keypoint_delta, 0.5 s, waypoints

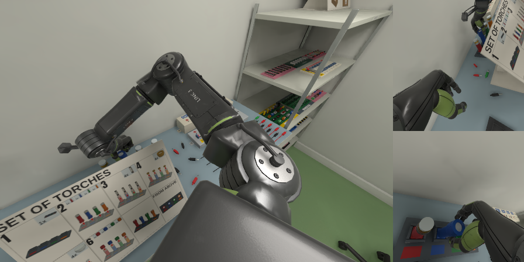R -313 499 364, 1 100 0, -13 0 99, 42, tips 15 18 125, 23 75 125, 6 76 125, -10 41 63, -21 39 59. L -557 390 24, 0 100 0, -2 0 -100, 13, tips 15 -27 124, 15 -66 125, 7 -44 74, -10 -40 66, -21 -39 60. Base. Head -59 44. Camera 622, 0 70 72, 100 0 0

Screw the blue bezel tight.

R499499500499500515503501485t500506500i500490500m500490500r500500503l500500500 L500500500500501504499501495t500500500i499500500m500500500r500500500l500500500 B500500500 E501500
